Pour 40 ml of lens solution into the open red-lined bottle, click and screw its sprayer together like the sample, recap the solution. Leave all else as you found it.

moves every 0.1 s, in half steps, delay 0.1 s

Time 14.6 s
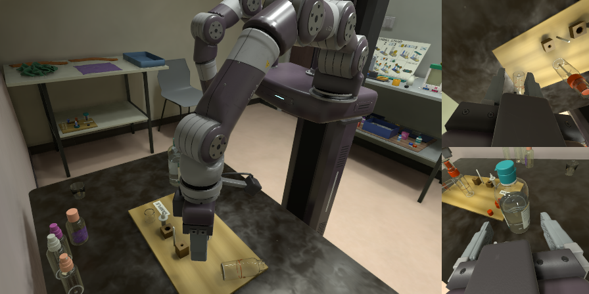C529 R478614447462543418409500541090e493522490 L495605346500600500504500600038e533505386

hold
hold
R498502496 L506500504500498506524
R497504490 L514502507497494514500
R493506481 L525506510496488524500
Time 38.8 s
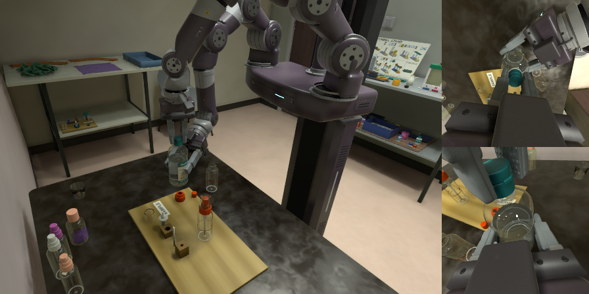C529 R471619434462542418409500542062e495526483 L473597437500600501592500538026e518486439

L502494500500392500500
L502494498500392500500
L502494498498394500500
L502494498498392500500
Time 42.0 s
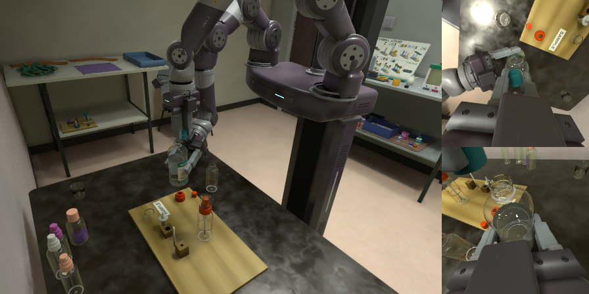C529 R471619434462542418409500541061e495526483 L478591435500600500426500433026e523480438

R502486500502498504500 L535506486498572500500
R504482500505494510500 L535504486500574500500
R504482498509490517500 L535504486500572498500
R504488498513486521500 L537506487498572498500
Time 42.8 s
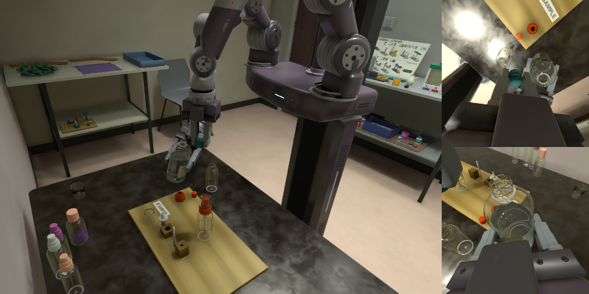C529 R472616433464545418407474526061e496521483 L492594428500600500407500536026e528477434

R504498496518480529500 L550510479498568498500
R504498498516480529500 L560522476498554500500
R504498498516480529500 L566536474500538500500
R504498496516480529500 L570556471
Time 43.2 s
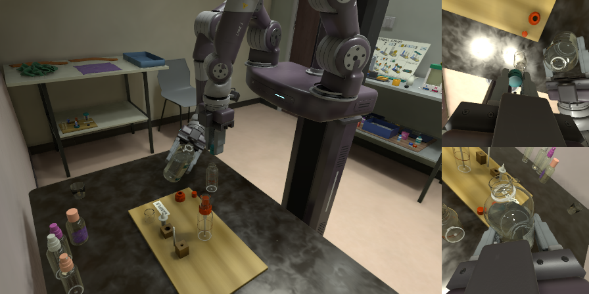C529 R473616432466549420413451508061e496520483 L503597424500600500435500576026e531476430

R502498496516480529500 L572574469500498500500
R502500498516480527500 L572584469498486500500
R504498498516480527500 L566586473498482502500
R504498498514482525500 L558582478500480502500
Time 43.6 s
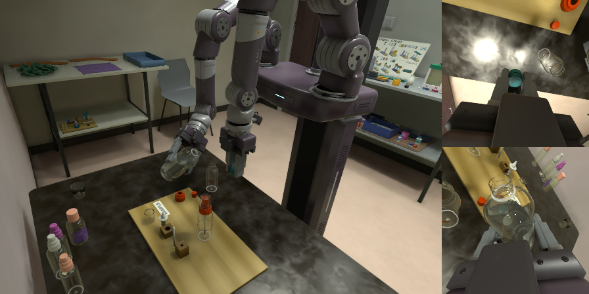C529 R473617431468552421426434487061e497519483 L518613417501600501437500578026e528486420

R504498500511484521500 L549574483500482500500
R504498500507488515500 L535558486498486500500e490560465
R502498500505492510500 L521540493498492500500e490544475
L510522499
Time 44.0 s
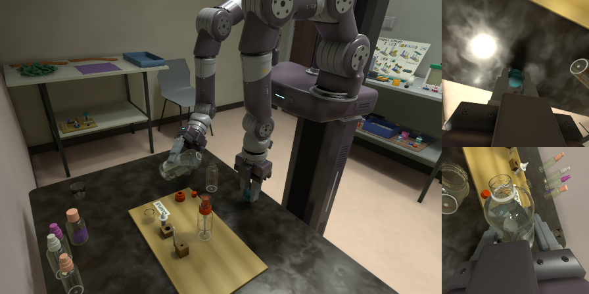C529 R474617431469554422439425472061e497518483 L529629412500600501428500569026e526502410

R502496502500498502500 L504510500500498500500
hold
hold
L500498502
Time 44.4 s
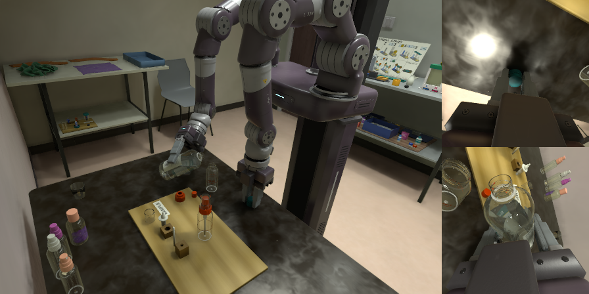C529 R474617431469554422442424470061e497517483 L530633412500600501427500568026e525505409

hold
L502498502500502502536
hold
hold
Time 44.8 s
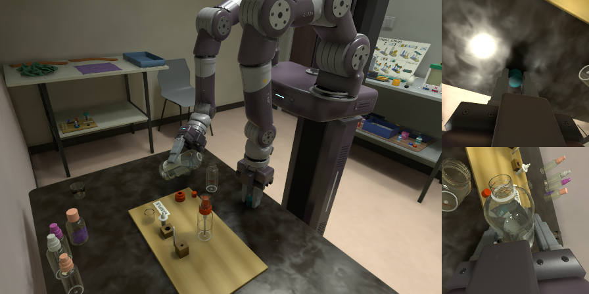C529 R474617431469554422442424470061e497517483 L530632412500600501427499568027e525505409

hold
hold
hold
hold
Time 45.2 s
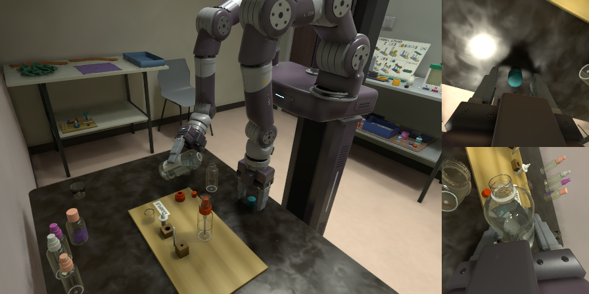C529 R474617431469554422442424470061e497517483 L530632412499600501427499569062e525505409

L500488502
L500474502
L500454504498502502500
L495440510496506506500
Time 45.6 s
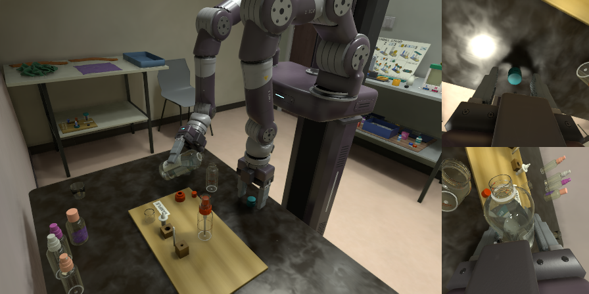C529 R474617431469554422442424470061e497517483 L530630412499600501427499568062e526503409

L487438521493520512500
L476440534489534519500
L464448550484548529500
L458458559482556535500
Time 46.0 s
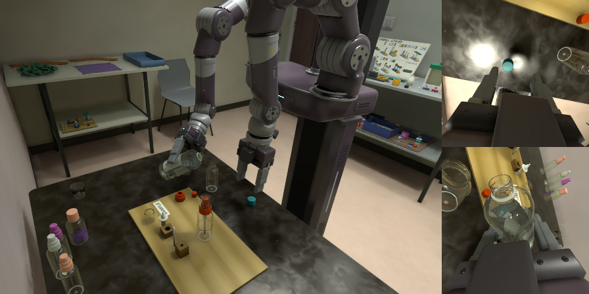C529 R474617431469554422442424470061e497517483 L526617416490599496438497578062e529490417

L458464559481556537500
L462470554484550533500
L473478540488538525500
L484486527493524516500
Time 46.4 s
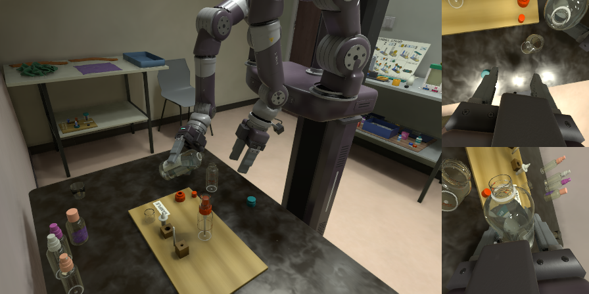C529 R474617431469554422442424470061e497517483 L518609428463593492474498597062e530487431

L491492513497510510500
L498498504500502504500
hold
L502498502
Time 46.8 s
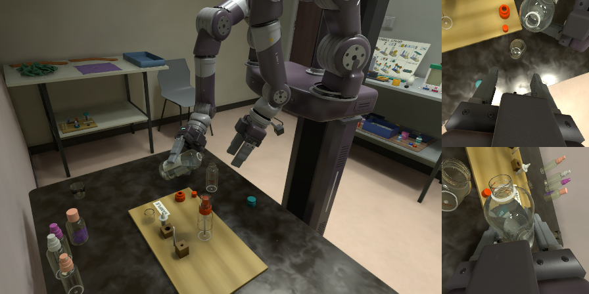C529 R474617431469554422442424470061e497517483 L515607431455589493484500599062e530488434

hold
hold
R506492500502500502500
R512488501502500506500
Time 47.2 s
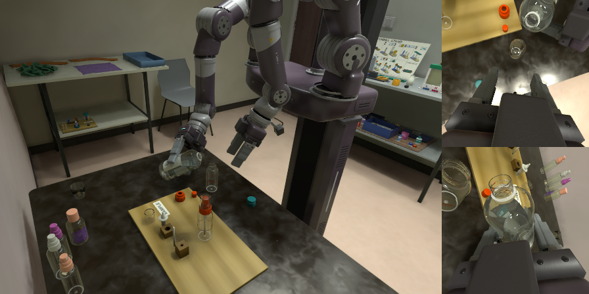C529 R474617431469554422442424470061e497517483 L515607431455589493484500599062e530487434

R518482499501500508500
R520478497499500508500
R522478498501500508500
R522478498501500510500
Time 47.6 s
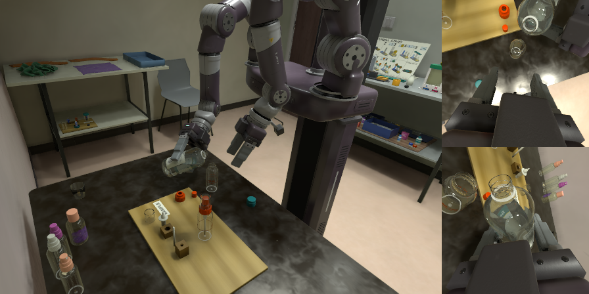C529 R477614430467554422446422469061e501515481 L515607431455589493484500599062e530487434

R522478498501500510500
R520478497501500508500
R518480499501500508500
R514484499501500508500
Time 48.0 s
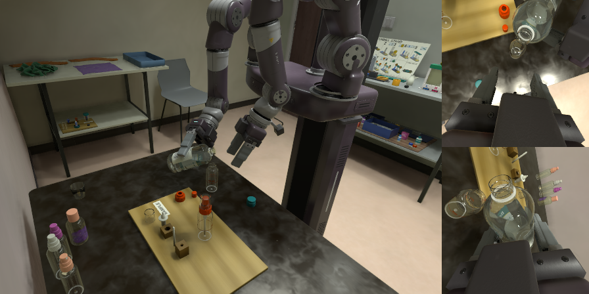C529 R481609430463553423451419468061e506511479 L515607431455589493484500599062e530487434

R506490500499500508500
R502494500499500508500
R500494500502500506500
R500494502502500506500
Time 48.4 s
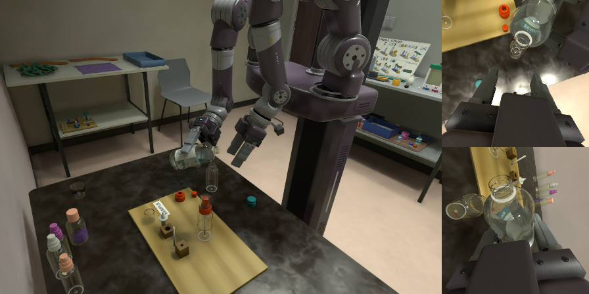C529 R483608429460551424456416467061e509510478 L515607431455589493484500599062e530487434

R502496502500500506500
R502496502500500506500
hold
R500496500500500502500
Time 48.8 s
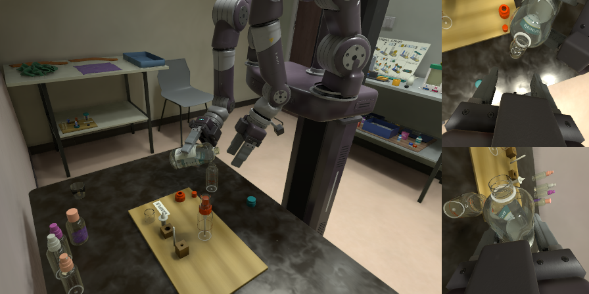C529 R483607430458550424459415467061e510510477 L515607431455589493484500599062e530487434

R500496500500500502500
R502496502
hold
hold
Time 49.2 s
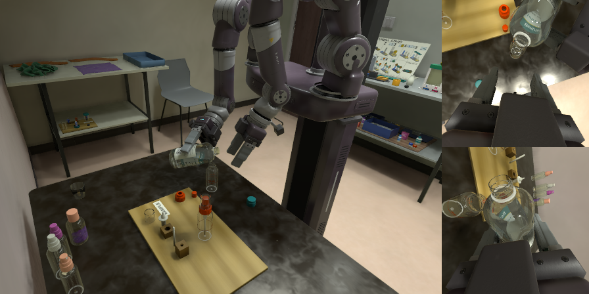C529 R483607429457550424460415466061e510510477 L515607431455589493484500599062e530487434

hold
hold
hold
hold
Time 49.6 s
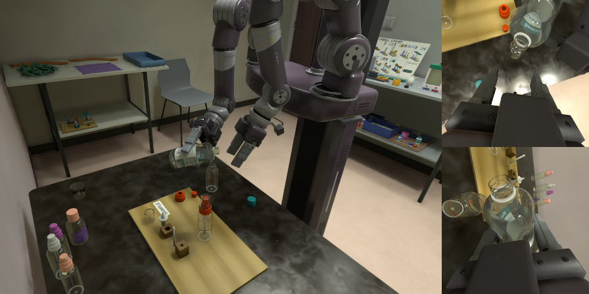C529 R483607429457550424460415466061e510510477 L515607431455589493484500599062e530487434

R496498502500500502500
R490502503502500506500
R486504505502500506500
R485508507502500506500
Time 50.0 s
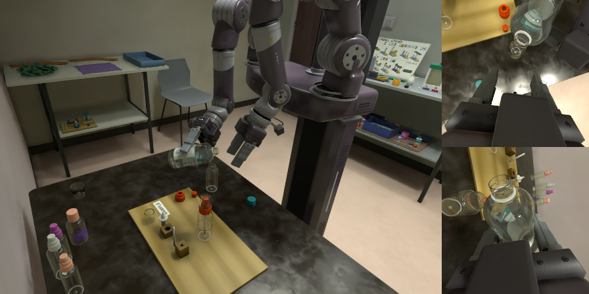C529 R481607430457549425462414466061e509511478 L515607431455589493484500599062e530487434

R484516505501500508500
R484524505499502508500
R488520505500502506500
R492512505502500504500
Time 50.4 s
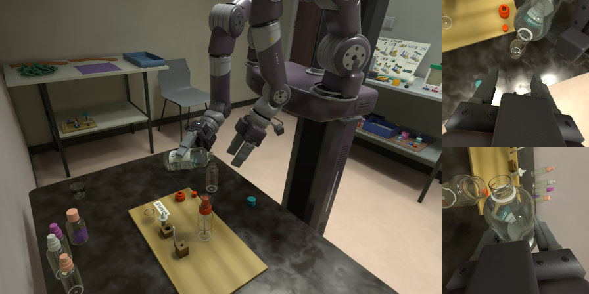C529 R477611430454547425466412465061e507516478 L515607431455589493484500599062e530487434

R496504504
R500498504500500502500
hold
hold
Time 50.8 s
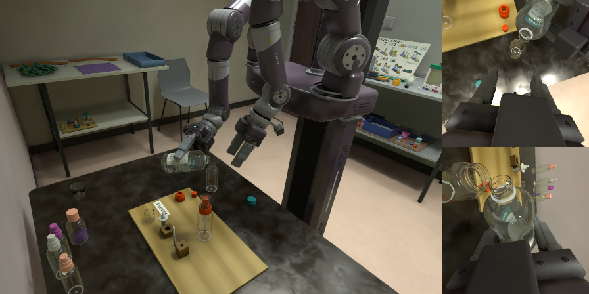C529 R476613431453547425468412465061e506518478 L515607431455589493484500599062e530487434

R500498500
hold
hold
hold
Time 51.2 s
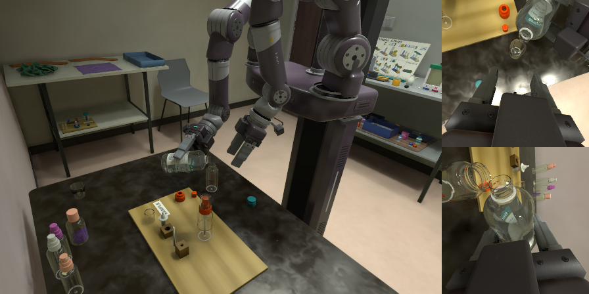C529 R476613431453547425468412465061e506518478 L515607431455589493484500599062e530487434

hold
hold
hold
hold
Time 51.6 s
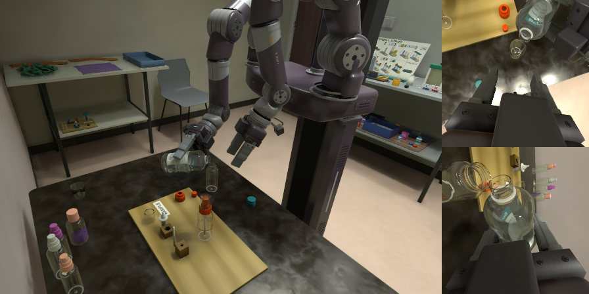C529 R476613431453547425468412465061e506518478 L515607431455589493484500599062e530487434

hold
R502496502500500502500
R502494500500500504500
R502494500500500504500
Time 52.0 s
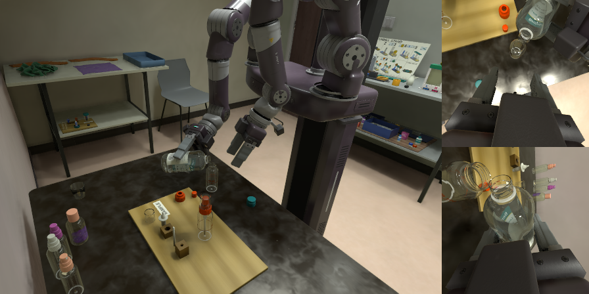C529 R476613431453547425469412465061e506518478 L515607431455589493484500599062e530487434

R502494500500500504500
R500494502502500506500
R500494502
R502494500500500504500
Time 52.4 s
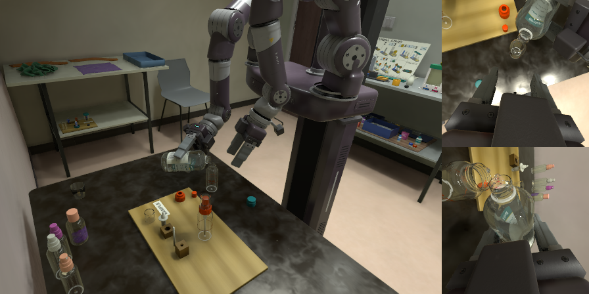C529 R476613431451546426472411464061e507518477 L515607431455589493484500599062e530487434

hold
R502496502500500502500
R500496502500500502500
R500496502500500504500
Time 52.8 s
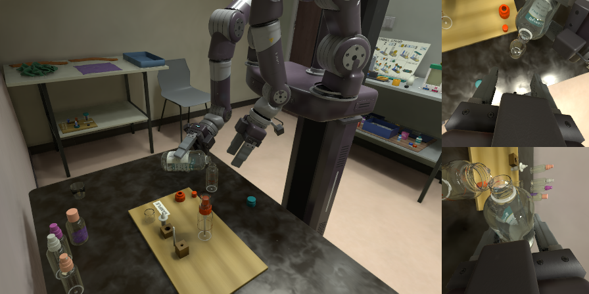C529 R476612431450545426473411464061e507518477 L515607431455589493484500599062e530487434

hold
R502496500
hold
hold
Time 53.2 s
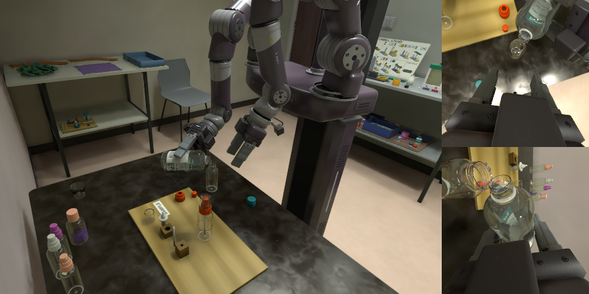C529 R476612431450544426475410464061e507518477 L515607431455589493484500599062e530487434

hold
hold
hold
R502496502500500502500
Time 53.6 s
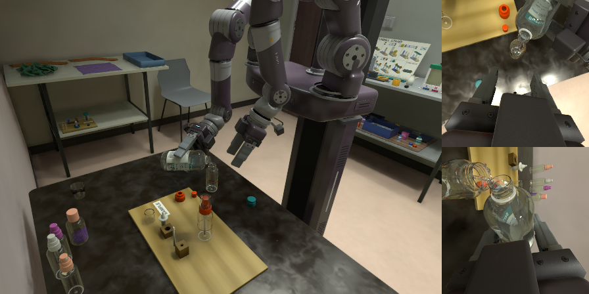C529 R476612431450544426475410464061e507518477 L515607431455589493484500599062e530487434

hold
R502496502500500502500
hold
R500494502500500502500
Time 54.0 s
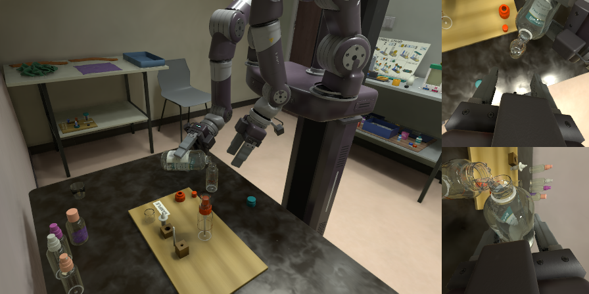C529 R476612431449544426476410463061e508518477 L515607431455589493484500599062e530487434

hold
R502496500500500502500
hold
R502496502500500502500
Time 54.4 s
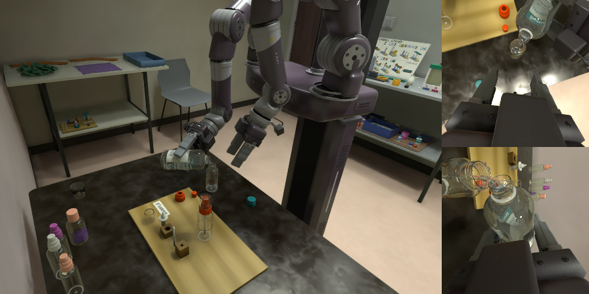C529 R476612431449544426476410463061e508518477 L515607431455589493484500599062e530487434

hold
hold
hold
hold
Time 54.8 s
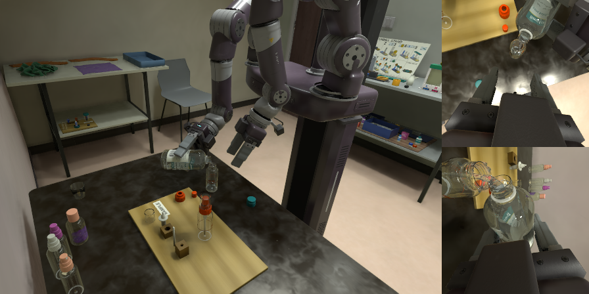C529 R476611431448544426477410463061e508518477 L515607431455589493484500599062e530487434

hold
hold
hold
hold
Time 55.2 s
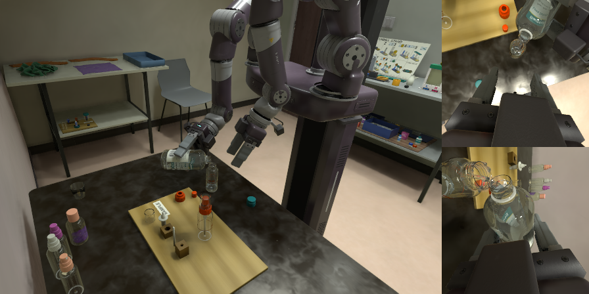C529 R476611431448544426477410463061e508518477 L515607431455589493484500599062e530487434

R502496500500500502500
hold
hold
hold
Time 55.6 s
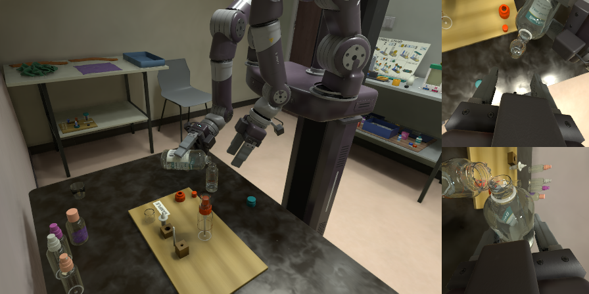C529 R476611431448543426478410463061e508518477 L515607431455589493484500599062e530487434

hold
hold
R500496502
R500496502500500502500
